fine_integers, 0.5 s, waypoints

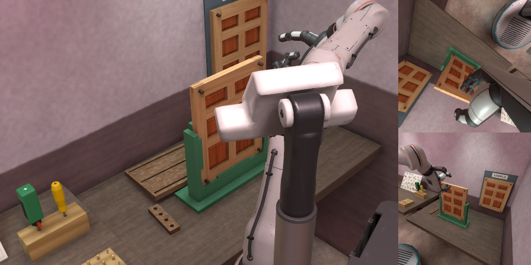R 311 -586 545, 97 -24 -9, -4 19 -98, 55, tips 21 28 176, 34 105 178, 9 105 178, -14 57 94, -30 55 84. Base. Camera -240 603 1133, 49 -67 -55, -83 -56 -5
31142,-58557,54540,-9846,15255,-12135,5502,2123,2832,17637,3386,10472,17785,881,10455,17752,-1403,5660,9388,-3011,5530,8434,0,0,0

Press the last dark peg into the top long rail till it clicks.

done
